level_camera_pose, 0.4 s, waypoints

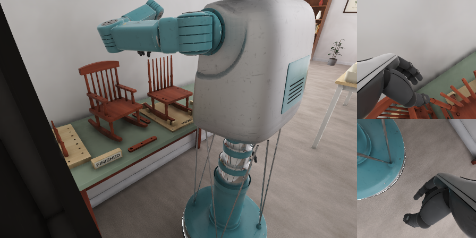R 452 802 898, 50 75 -44, -56 67 50, 24, tips 15 19 124, 16 74 126, 6 43 74. L -175 188 1036, 0 100 1, 75 0 -66, 34, tips 15 -20 125, 24 -68 126, 6 -69 125. Base. Camera 1260, 0 49 87, 100 0 0
R613700475550575456444567550024t500500500i500500500m500500500 L456547509500600501575500434034t500500500i500500500m500500500 B500500500

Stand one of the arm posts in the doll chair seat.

R613700475550575456444567550025t500500501m500500501 L456545509500600501575500434030t500496499
